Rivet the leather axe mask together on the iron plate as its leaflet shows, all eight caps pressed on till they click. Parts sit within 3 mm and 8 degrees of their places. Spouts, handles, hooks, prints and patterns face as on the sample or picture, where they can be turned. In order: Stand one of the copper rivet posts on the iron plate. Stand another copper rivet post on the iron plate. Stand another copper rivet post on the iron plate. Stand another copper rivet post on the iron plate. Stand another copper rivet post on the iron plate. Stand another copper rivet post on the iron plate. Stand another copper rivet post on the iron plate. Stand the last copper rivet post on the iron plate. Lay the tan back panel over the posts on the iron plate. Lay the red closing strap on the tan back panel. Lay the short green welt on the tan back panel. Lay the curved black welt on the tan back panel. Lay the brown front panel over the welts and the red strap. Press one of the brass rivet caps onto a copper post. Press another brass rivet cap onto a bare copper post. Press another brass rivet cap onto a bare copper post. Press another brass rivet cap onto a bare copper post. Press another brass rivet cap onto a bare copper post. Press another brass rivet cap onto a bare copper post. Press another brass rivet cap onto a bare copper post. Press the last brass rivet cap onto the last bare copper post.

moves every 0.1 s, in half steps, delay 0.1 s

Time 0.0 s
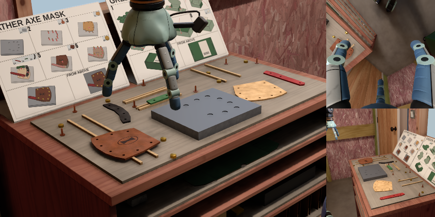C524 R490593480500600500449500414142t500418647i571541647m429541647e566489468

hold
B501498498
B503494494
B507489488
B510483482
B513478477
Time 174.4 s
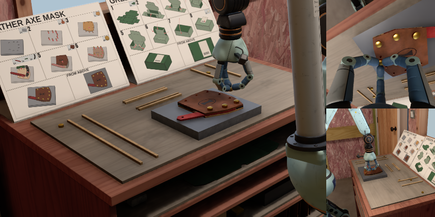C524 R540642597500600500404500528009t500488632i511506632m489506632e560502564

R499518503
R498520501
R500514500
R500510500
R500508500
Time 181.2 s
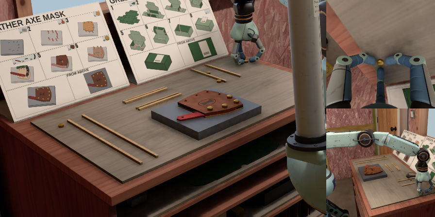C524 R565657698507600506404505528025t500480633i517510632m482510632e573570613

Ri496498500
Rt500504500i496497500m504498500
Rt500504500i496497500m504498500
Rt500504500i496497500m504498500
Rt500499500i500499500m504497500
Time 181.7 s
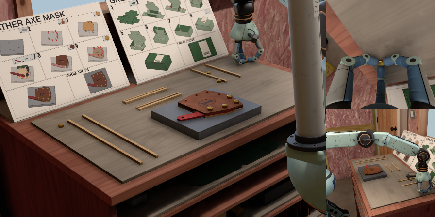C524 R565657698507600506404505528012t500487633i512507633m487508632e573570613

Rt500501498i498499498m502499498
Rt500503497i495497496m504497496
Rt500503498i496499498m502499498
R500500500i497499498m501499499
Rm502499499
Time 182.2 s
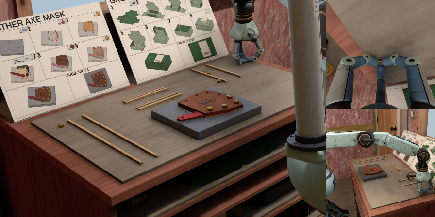C524 R565657698507600506404505528009t500487632i511506632m489506632e573570613

Ri497498498
Ri498498498
hold
Rt500503499i497497498m503498498
R499498498
R497494493
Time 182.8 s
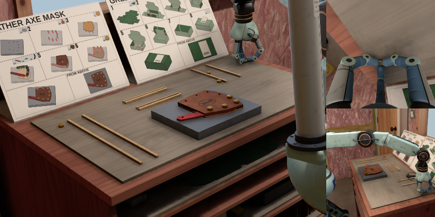C524 R565657698507600506404505528009t500487632i510506632m489507632e573570612

R493488483t500502499i498498498m502498498
R490484472i498498499m501498499
R484480452
R478478436499500503500
R473478420
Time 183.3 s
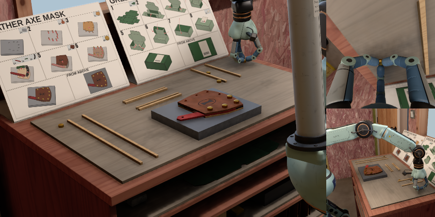C524 R562653690507600506404505528009t500487632i510506632m489507632e571557610

R470480413496500502500i498498498m502498498
R469482409496500502500m503498498
R468484407496500502500i497497498
R470484406496500502500t500503498
R471484408496500502500
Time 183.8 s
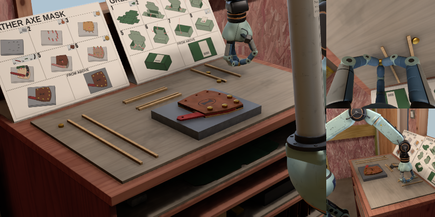C524 R554648666505600505404503528009t500487632i511506632m489507632e566533598

R469486409496500502500
R466486408496500502500
R468486407497500503500
R469488409497500503500
R469488411
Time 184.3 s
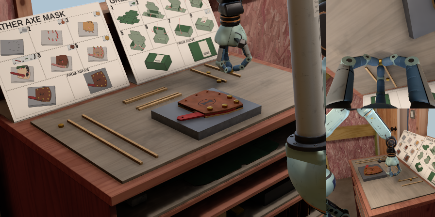C524 R545644640503600503404502528009t500487632i510506632m489507632e562518586

R469488409496500502500
R469490409
R469492411496500502500
R472494416497500503500
R475498428
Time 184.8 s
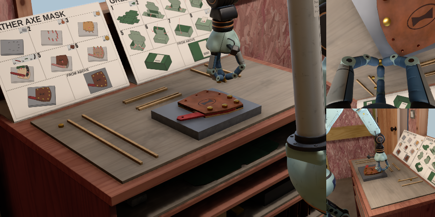C524 R537642616501600502404501528009t500487632i510506632m489507632e559508573

R482502447
R488504466i497497497m502497498
R493502483498500501500
hold
R500500500498500501500
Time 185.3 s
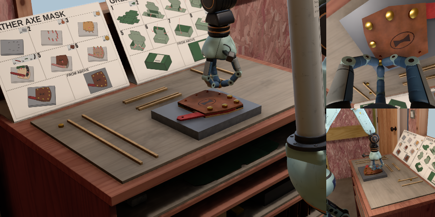C524 R533642605500600501404500528009t500487632i510506632m489506632e557505567

hold
hold
R500510500
R502518499
R502518499
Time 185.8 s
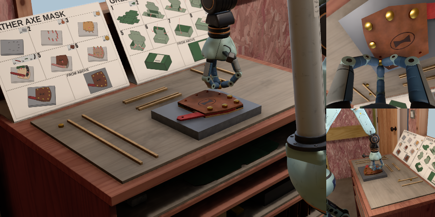C524 R533644605500600500404500528009t500487632i510506632m489506632e557506568

R500514500
R500510500
R500508500
R500506500
R500506500
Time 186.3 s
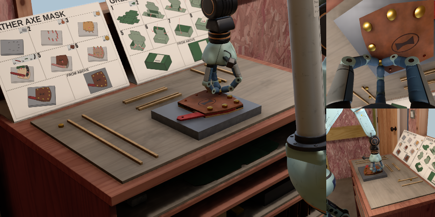C524 R533647605500600500404500528009t500487632i510506632m489506632e556508570

hold
hold
hold
R500508500
R500516500
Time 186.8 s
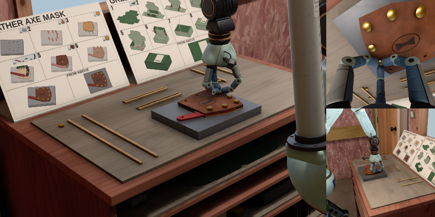C524 R533647605500600500404500528009t500487632i510506632m489506632e555508571

R500520500
R500522500i496498498m503498499
hold
hold
R500512500t500502501i497498500m502498500
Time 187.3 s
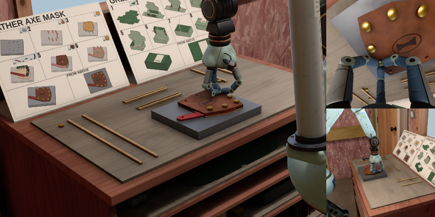C524 R533648605500600501404500528010t500487630i511506630m489507630e555509571

R500504500t500501500i499499500m501499500
R500502500t500499500i501500500m499500500
R500502500t500496500i503502500m497502500
R500498500t500495500i504503500m496503500
R500494500
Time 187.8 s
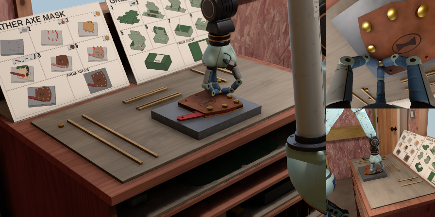C524 R533648605500600500404500528013t500485630i512507631m487508630e555509571

Rt500497501i504502501m497502501
Rt500497501i504502501m497501501
Rt500497502i503502502m497501502
hold
Ri501501501
hold
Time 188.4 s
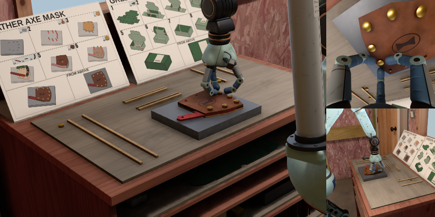C524 R533647605500600500404500528025t500479632i518511633m482511632e555508571

R500498500i501500500
R500488500m499500500
R496480500t500501500i499499500m500499500
R474478494
R448482489501504502500
R421488483501506502500
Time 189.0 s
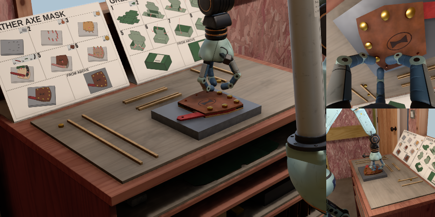C524 R529643604500600500404500528025t500480632i517510633m482510632e556506568

R405494479501506502500
R391500478501508502500
R383502475502508504500
R378504473502508504500
R378506473502508504500
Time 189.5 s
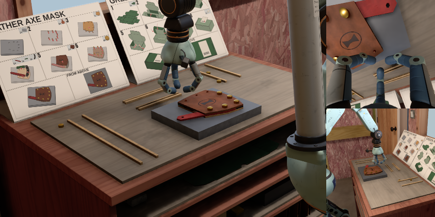C524 R501642598499600502406498535024t500480632i517510632m482510632e545510564

R382508476502508504500
R382508476502508504500
R379508475502508504500
R379510475502508504500
R381510474502508504500
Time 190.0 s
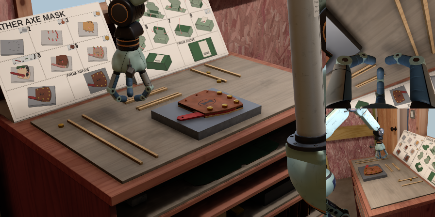C524 R468644592497600504409496542024t500480632i517510632m482510632e528522561

R381512474503508503500
R382512476503508503500
R384514477502508504500
R396514478502506504500
R412514482502506504500
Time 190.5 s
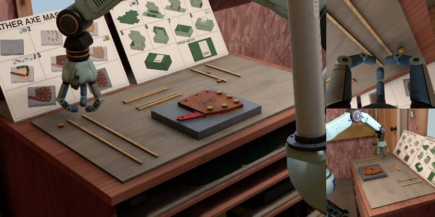C524 R436648585496600506413494549024t500480632i517510632m482510632e512542556

R439512489502504504500
R460512493502502504500
R481508497
hold
hold
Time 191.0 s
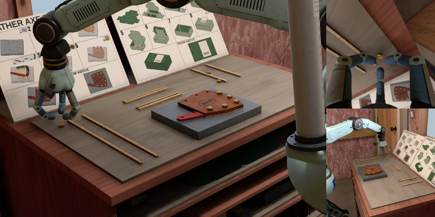C524 R424651582495600507415492551024t500480632i517510632m482510632e505559552

R498512501
R498524501
R499528503
R501524502
R500518500
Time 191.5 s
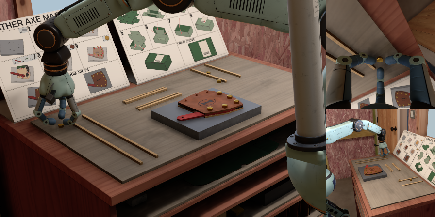C524 R424655583494600507415492551024t500480632i517510632m482510632e504562552

R500512500
R500508500
hold
R500500500
Rt500505500i496498500m504498500
hold
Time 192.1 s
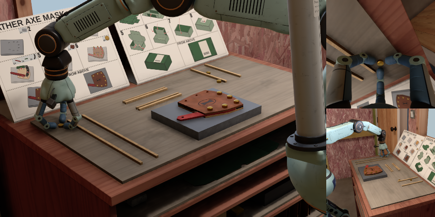C524 R424658583494600507415492551024t500480632i517510632m482510632e504564553

Ri496498500m504498500
Rt500504500i496497500m504498500
Rt500504500i496497500m504498500
Rt500504500i496497500m504498500
Rt500500499i499500499m501500499
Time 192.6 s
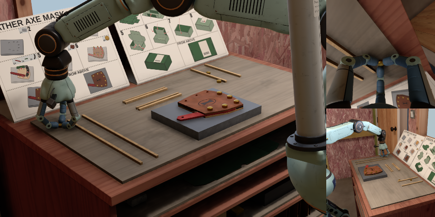C524 R424658583494600507415492551012t500487633i512507633m487507633e504564553

Rt500501498i496498497m503498497
Rt500502497i495498496m504497496
Rt500503498m505497497
Ri497498498m504498498
Rt500502500
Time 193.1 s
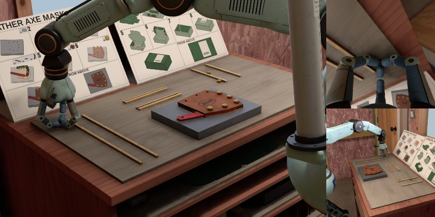C524 R424657583494600507415491551009t500487631i510506631m488506632e504564553

hold
R500502500
R500498500
R501492502
R507482501
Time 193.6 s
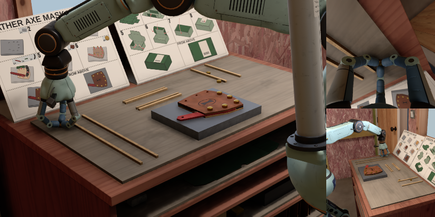C524 R424657583494600507415492551009t500487632i510506632m488506632e504564553

R517474504500498500500
R538472512499494498500
R562476518499490498500
R579480523499488498500
R588482524497488499500
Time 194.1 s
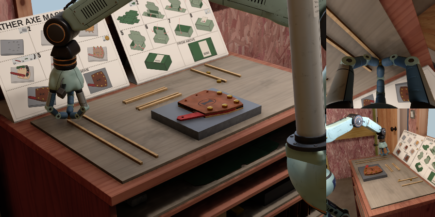C524 R432651585494600507412492548009t500487632i510506632m489506632e508550555

R592484524497486497500
R592484524498486496500
R591486525498486496500
R593488526498486496500
R593488526498488496500
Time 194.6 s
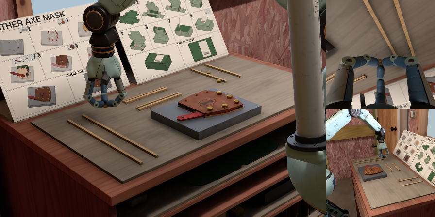C524 R456647591495600504407494536009t500487632i510506632m489506632e521530560

R591488527498488496500
R591490525498486496500
R591490525498486496500m504497497
R591490527498486496500
R591492525498486496500
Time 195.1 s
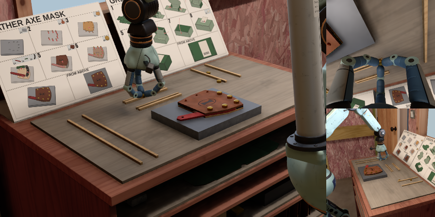C524 R482644598497600503403496524009t500487632i510506632m489506632e534518564

R591494525498486496500
R593494526499486498500
R593494526499488498500
R591494525498488496500
R583496522498488496500
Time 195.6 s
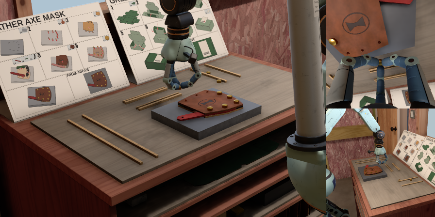C524 R507642605498600501401498511009t500487632i510506632m488506632e546511567

R571500520500490496500
R554504515501492497500
R534504510499494498500
R518504506
R505502502
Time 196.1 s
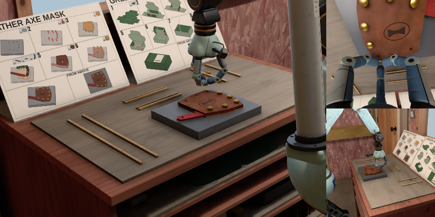C524 R524642610500600500400500502009t500487632i510506632m488506632e554508570

hold
hold
R498508501i498499499m504496497
R498516501
R500518500
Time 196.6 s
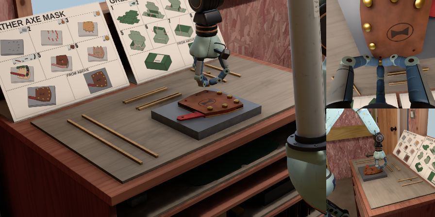C524 R525643610500600500400500502009t500487632i510506632m488506632e553509570

R500516500
R500512500
R500508500
R500506500
R500506500
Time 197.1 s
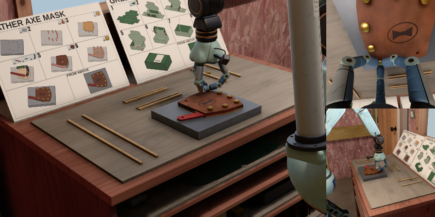C524 R525647610500600500400500502009t500487632i510506632m488506632e552511572

hold
hold
R500508500
R500516500
R500520500
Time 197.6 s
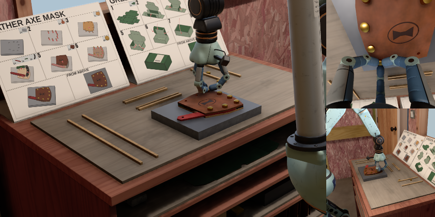C524 R525648610500600500400500502009t500487631i510506631m488506632e552512573

R500524500i496498498m504498498
hold
R500520500
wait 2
R500512500t500501500i498499500m502499500
R500504500t500499500i499500500m501500500
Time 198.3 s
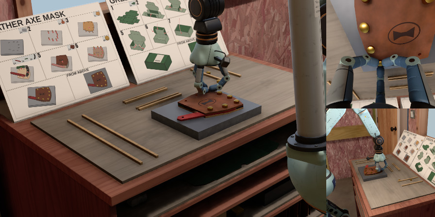C524 R525648610500600501400500502009t500487630i510506630m488507630e551512573

R500502500t500498500i502501500m498501500
R500500500t500495500i504502500m496502500
R500498500i504503500m496503500
R500496500t500496501i505503501m496502501
R500496500t500497502i504503502m497502502
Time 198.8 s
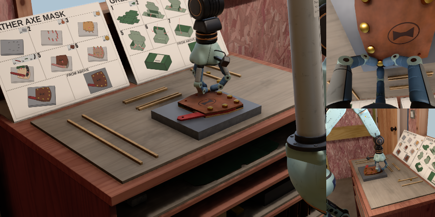C524 R525648610500600500400500502016t500483630i513507630m486508630e552512573

Rt500497502i504502502
hold
Ri502501501m499501501
hold
hold
R502492504
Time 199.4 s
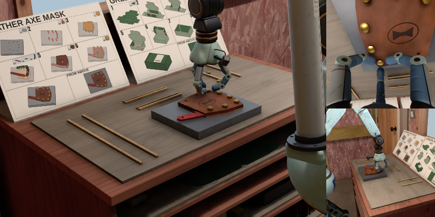C524 R525647610500600500400500502025t500479632i518510632m482510632e552511573

R502482510t500501500i499500500m501500500
R509476527502502499500
R515478546504506498500
R519484568506508498500
R524492583505508496500
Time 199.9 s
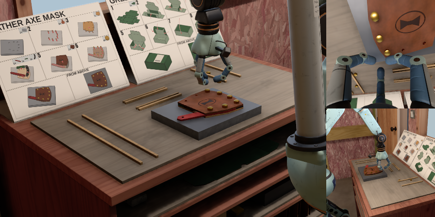C524 R527643618501600502400501505024t500480632i518510632m483510632e554510573

R528500594505510496500
R531508602507510495500
R531512602507510495500m499500500
R531516600507510495500
R526518589507510495500
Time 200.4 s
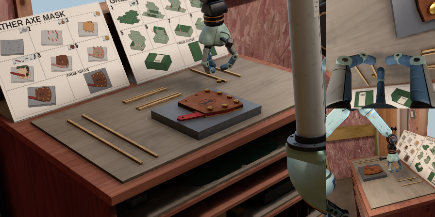C524 R535644644505600506401504514024t500480632i517510632m483510632e557518583

R521518571507508497500
R514518550506504498500
R509516531504502498500
R504510516502502499500
hold
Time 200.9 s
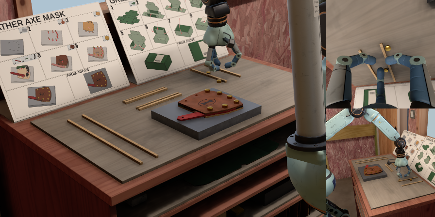C524 R540648659508599509402506519024t500480632i517510632m482510632e558529592

hold
hold
R500512500
R500524500
R500528500
R500526500
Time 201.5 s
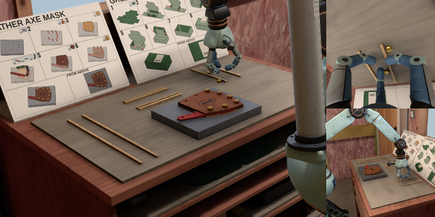C524 R540651660508599509402506519024t500480632i517510632m482510632e557531594

R499520498
R501514497
R502508495
R502504490
R504502483
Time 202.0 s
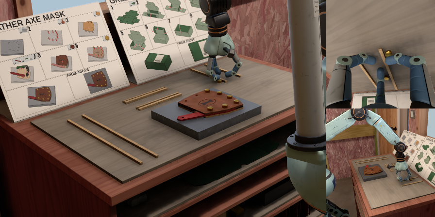C524 R540656659508599509402506519024t500480632i517510632m482510632e557533595

R507502480
R506502482
R505500487i501499501
R503494492i502500502
R501490497
